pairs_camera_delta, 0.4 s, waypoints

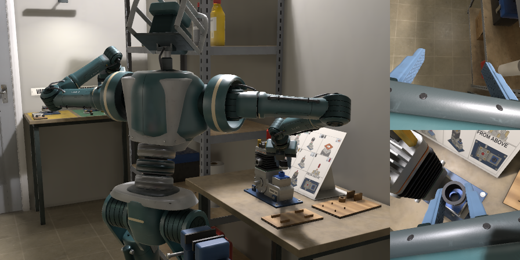R 348 130 1753, 22 65 73, 94 6 -34, 32. L -376 -184 2026, -16 61 77, 97 -5 24, 95. Base. Camera 612, -1 -98 -18

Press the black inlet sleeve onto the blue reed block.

R: position x=-7 y=+7 z=+3 rotation rx=+0.2 ry=-0.4 rz=+0.1 grip=-14 | L: position x=+0 y=+0 z=+0 rotation rx=-0.3 ry=+0.7 rz=+0.1 | base forward=+0 left=+0 turn_left=+0.0
